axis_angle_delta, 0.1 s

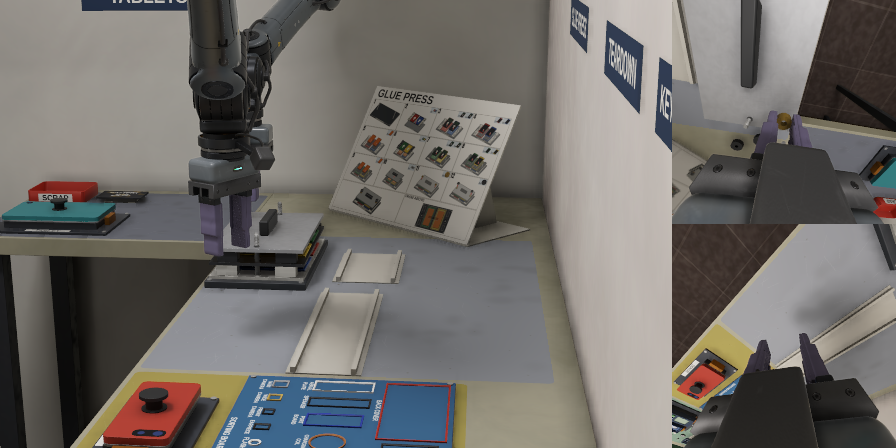R 48 -301 142, 0 0 -100, 52 85 0, 43. L -14 139 110, 0 0 -100, -100 1 0, 20. Base. Camera 380 -1779 556, -12 96 -25, 99 12 -1

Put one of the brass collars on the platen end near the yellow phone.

right position: 0.0 0.0 0.0
left position: 1.3 -4.6 1.3; rotation: -0.80 -0.50 -0.33 0.1; gripper: 0.0
base: 0.0 0.0 0.0
